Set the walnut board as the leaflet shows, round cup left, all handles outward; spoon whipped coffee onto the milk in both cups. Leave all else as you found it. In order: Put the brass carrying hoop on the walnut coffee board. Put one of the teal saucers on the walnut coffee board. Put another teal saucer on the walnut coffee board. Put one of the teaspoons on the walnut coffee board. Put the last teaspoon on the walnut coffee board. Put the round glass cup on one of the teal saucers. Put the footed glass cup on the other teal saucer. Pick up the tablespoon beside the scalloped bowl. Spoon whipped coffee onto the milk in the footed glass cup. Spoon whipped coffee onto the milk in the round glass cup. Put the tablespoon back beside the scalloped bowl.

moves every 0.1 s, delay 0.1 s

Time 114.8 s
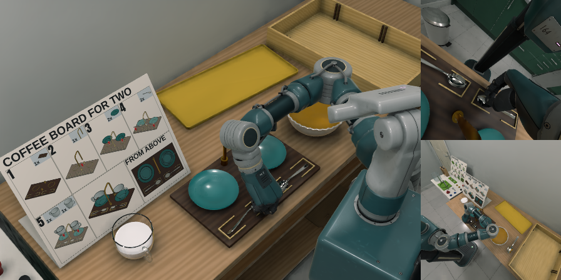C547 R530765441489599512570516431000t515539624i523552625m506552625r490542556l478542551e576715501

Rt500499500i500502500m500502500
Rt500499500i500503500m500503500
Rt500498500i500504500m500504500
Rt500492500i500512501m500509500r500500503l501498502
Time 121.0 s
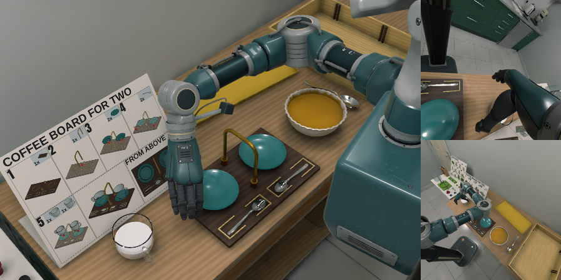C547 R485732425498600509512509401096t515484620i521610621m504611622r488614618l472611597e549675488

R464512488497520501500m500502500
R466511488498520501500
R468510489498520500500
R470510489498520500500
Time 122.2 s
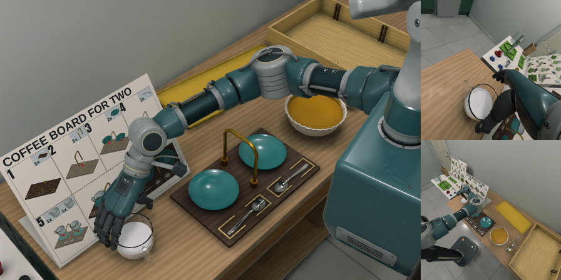C547 R452749414501600500443500418096t515481619i521612620m504613622r488614618l472611597e535685473

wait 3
R500500499
hold
hold
R501501499
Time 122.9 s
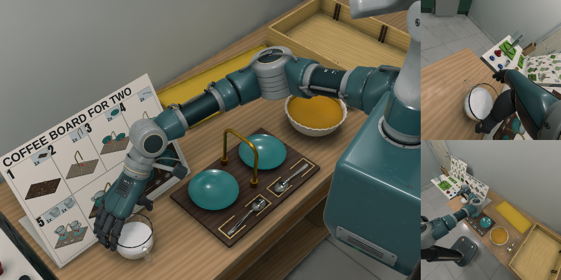C547 R451750414500600500442500418096t515481619i521612620m504613622r488614618l472611597e535686472

R501506501
R501513504
R501518503
R501520501
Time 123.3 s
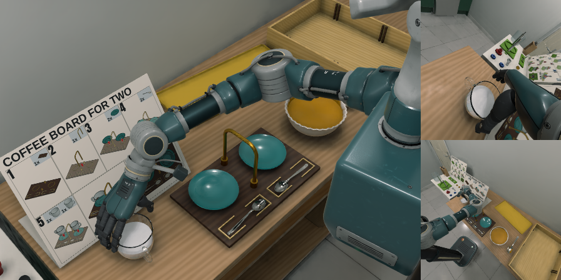C547 R452753416500600500442500418096t515481619i521612620m504613622r488614618l472611597e535687472

R501517499
R500513499
R500507498
R500503499
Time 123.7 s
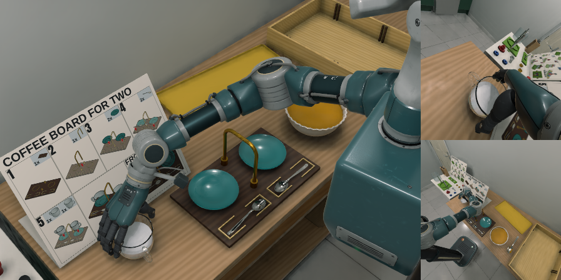C547 R452760416500600500443500418096t515481619i521612620m504613622r488614618l472611597e536691470

hold
hold
Rt500502501i500498501m500497501r500496502l500497503
Rt500508504i500493504m500491503r500491503l500492506
Rt500511505i500490505m500488503r500487503l500490507
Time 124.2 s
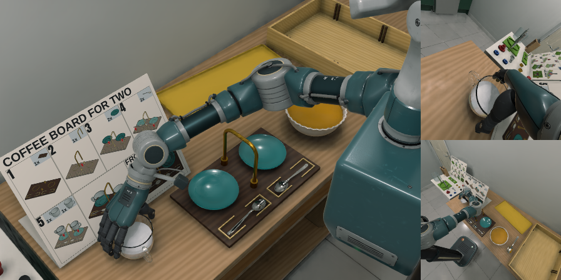C547 R452760416500600500443500418096t515482620i521611621m504612622r488612619l472610599e536692470

Rt500510504i500489504m500489502r500489502l500491506
Rt500499499i500500499m500491501r500490501l500492504
Rt500497498i500501499m500494500
Rt500498499m500499500r499500500
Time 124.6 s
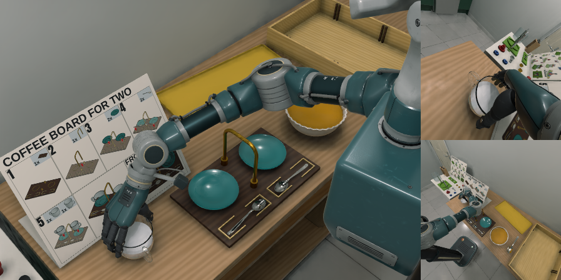C547 R452760416500600500443500418096t515487622i521607623m504599625r488597622l472596607e536692470

Rt500508502i500497501m500498500l500504498
Rt500518505i500491503m500495501
Rt500524505i500488504m500493501r500501500
Rm500492500
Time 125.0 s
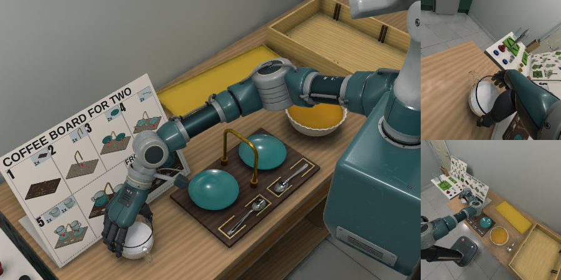C547 R452760416500600500443500418096t515491623i521606623m504599625r487598622l473595607e536692470

Rt501523504i499484505m500486500r500496500l499500500
Rr500495500l499499501
Rm500487500
Ri499482505m501489499
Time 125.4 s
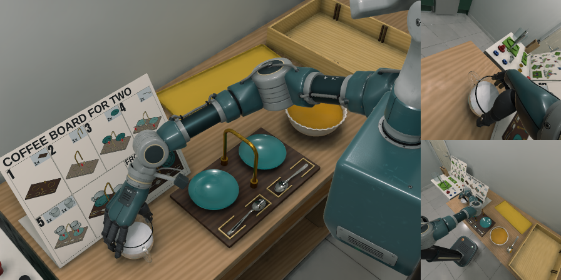C547 R452760416500600500443500418096t515489623i521609623m503597626r487595622l472594607e536692470

R501500500
R503492501501503500500
R506483503501506500500t500527504m501491499
R509477505500511500500e507480518
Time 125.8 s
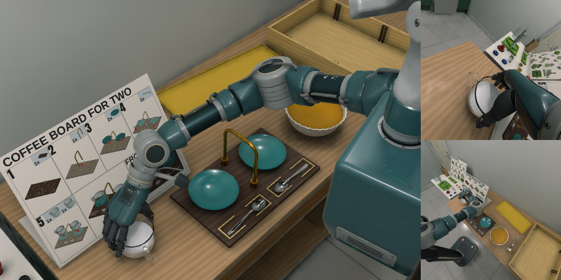C547 R452759416500600500440500420096t515488623i522608623m504596625r487594622l472594607e536691471

R513477507500514499500
R516482509500517499500
R518487510500518499500
R519490511500519499500
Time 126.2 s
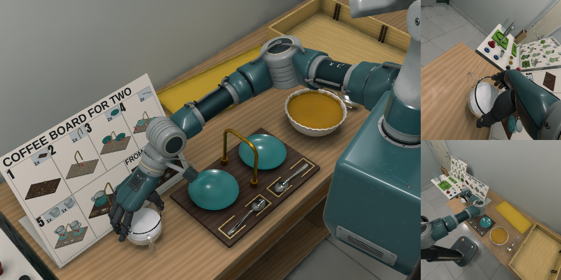C547 R458751420500600500425500434096t515489623i522608623m504596625r487594622l472594607e541683479

R519491512500519500500
R520493512500519500500t501527505i498483505m501492500
R521493513500519499500
R524492516500519499500e524502514
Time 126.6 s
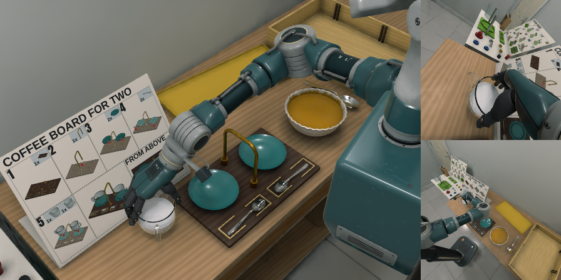C547 R466748426500600500410500457096t515488623i522607624m504596625r487594622l472594607e549681487

R527492520500519499500e528500516
R532491525500519500500e534500517
R535491528500519499500e538501516
R534492526500519499500e536501513
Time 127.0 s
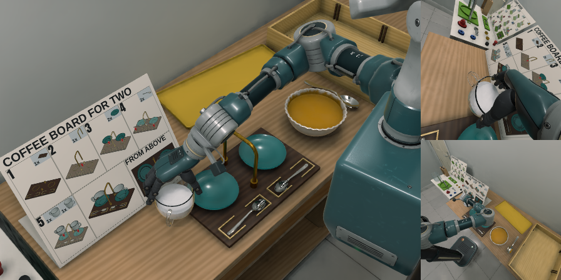C547 R477745435500600500401500483096t515488623i521608624m504597626r487594622l472594607e561682493

R529495522500519499500e530501509
R524498518500519499500e523502506
R521499515501519499500e519503504
R519501514501519499500e516504503
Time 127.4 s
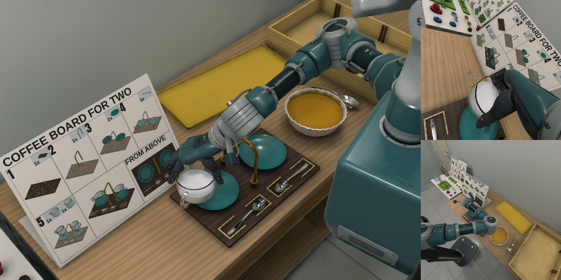C547 R489743445500600500401500511096t515488623i521608624m504597626r487594622l472594607e575683497

R518503513500518500500t502528505e514504501
R517506511500517499500
R514508509500515499500
R509510506501511499500
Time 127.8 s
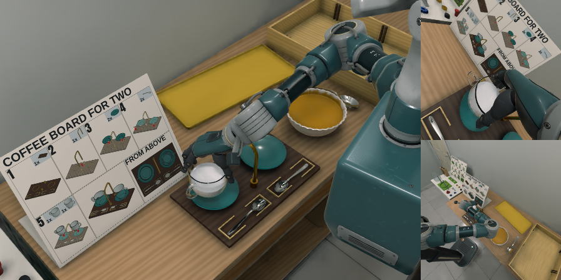C547 R496745450500600500407500536096t516488623i521608624m504597626r487594622l472594607e581685498

R506512504501507500500
R503508500
R502503499500501500500
hold
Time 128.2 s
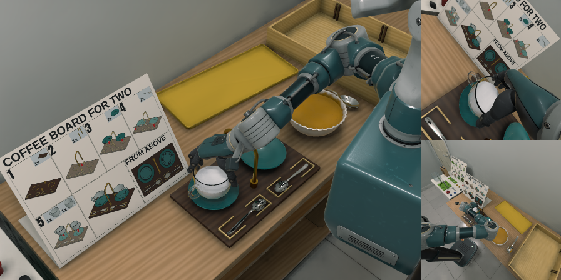C547 R499750452500600500410500544096t516488623i521608624m504597626r487594622l472594607e582689497

hold
hold
hold
hold
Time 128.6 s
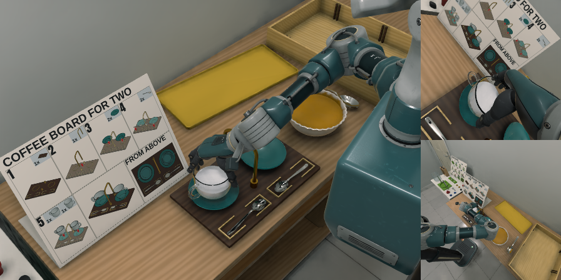C547 R499750452500600500410500544096t516488623i521608624m504597626r487594622l472594607e582689497

R502502501
R503507502
R503509502
R501507500
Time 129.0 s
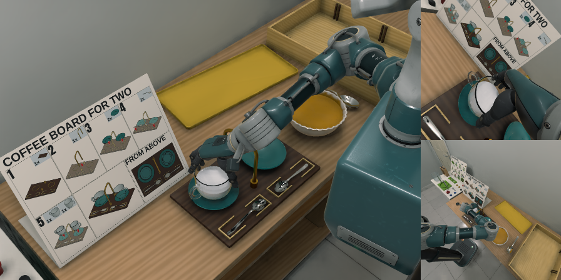C547 R499752453500600500410500544096t516488623i521608624m504597626r487594622l472594607e583689497

R500505500
R500504499t500528505
hold
R500500498
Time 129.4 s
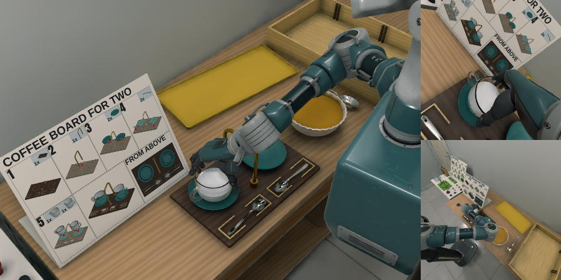C547 R499754454500600500410500544096t516487623i521608623m504597626r487594622l472594607e584690496

hold
hold
R501501499t500521505i498488504m501493500
Rt500507502i499496501m500498500
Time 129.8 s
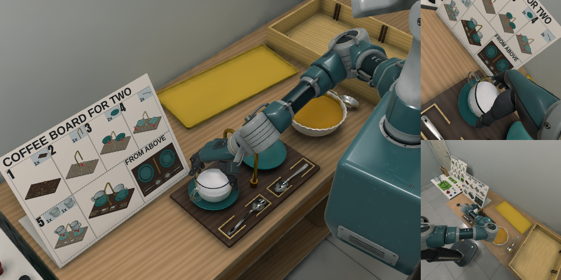C547 R499754454500600500410500544096t516487623i521608623m504597626r487594622l472594607e584690496

Rt500501500i500501500m500501500r500501500
Rt500501500m500502500r500502500l500501499
Ri500504498m500502500r500503500l500502499
Rt500499499i500506497m500503500r500503500l500503499
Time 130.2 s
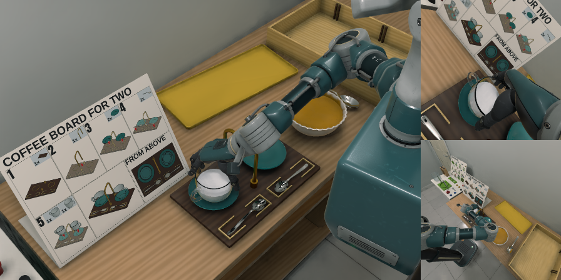C547 R499755454500600500410500544096t516484621i521609623m504598626r487595622l472594607e584690496

Rt500495497i500507496m500507500r500507500l500506497
Rt500493495i500504496m500513496r500513498l500507496
R500499498t500496497i500505495r500515496l501505497
Rt499501500i500501498m500507497l500510494
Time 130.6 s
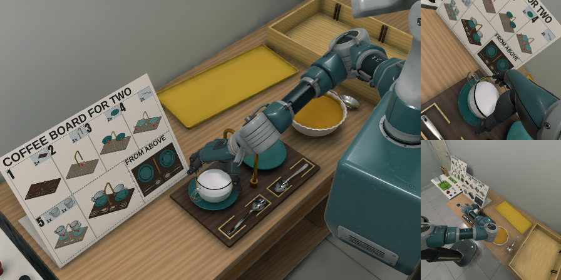C547 R499755454500600500410500544096t516478618i521613621m504608624r487606621l473599605e584691496

Rt496504502i500499501
Rt499502502l499506496
Rt497501501l499504498
Rt501500500l499504498
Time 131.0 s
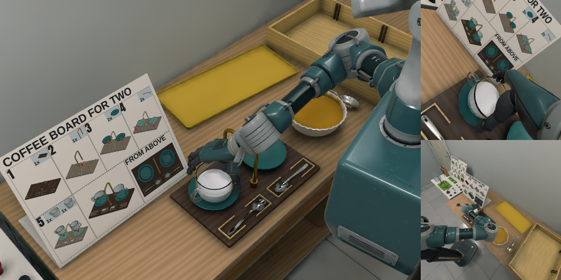C547 R499755453500600500410500544096t513481619i521613620m504612622r487613618l473606601e584691496

Rt502500500
Rl500502498
Rl500502498
hold
Rl499502498
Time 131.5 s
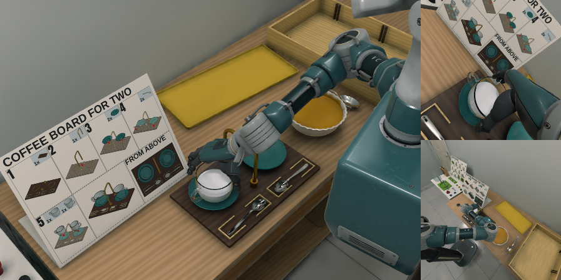C547 R499755453500600500410500544096t515481620i521612621m504612622r487613618l473608600e584690496

R500498499
R500489499
R498478499500499500500
R492466501500496500500l500502498e496480506
R486459502500493500500e493475507
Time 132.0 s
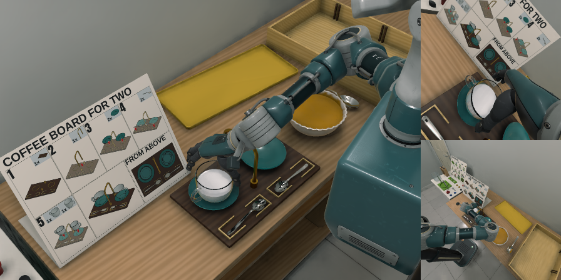C547 R499749454500600500410500543096t515481620i521612621m504612622r487613618l472607600e584689497

R477457504501489500500e490473507
R470461506501486500500l499504497
R465465507500483500500
R464469507500482501500
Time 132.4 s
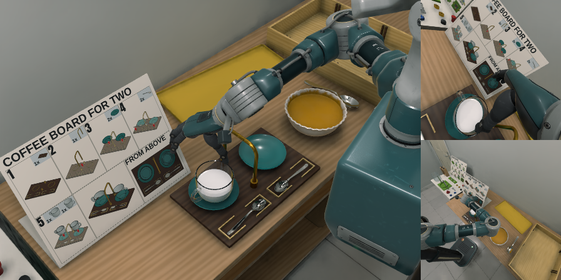C547 R489732456500600501404500527096t515481620i521612621m504612622r487613618l473606601e580679499

R466469506500482501500l499502498
R467467506500482501500
R468464505500482501500
R469461504500482501500l499504497
